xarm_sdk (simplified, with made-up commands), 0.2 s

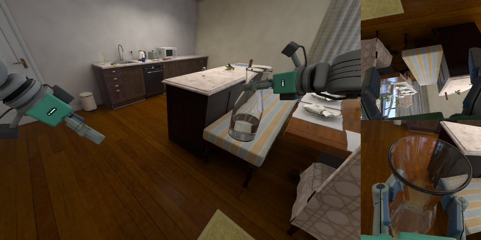R 574 -230 283, 81 47 -34, 50 -86 0, 54. L 437 253 195, 41 -34 -85, 64 77 0, 116. Base. Head 0 30. Camera 126 7 409, 87 0 -50, 0 -100 1
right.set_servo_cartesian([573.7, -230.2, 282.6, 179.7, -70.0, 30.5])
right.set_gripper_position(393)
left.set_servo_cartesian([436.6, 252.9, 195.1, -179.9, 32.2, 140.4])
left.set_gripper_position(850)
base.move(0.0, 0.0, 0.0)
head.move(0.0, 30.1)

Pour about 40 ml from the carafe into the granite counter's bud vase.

right.set_servo_cartesian([572.9, -229.3, 284.8, 179.6, -70.1, 30.5])
right.set_gripper_position(322)
left.set_servo_cartesian([436.0, 253.8, 195.2, -179.9, 32.3, 140.4])
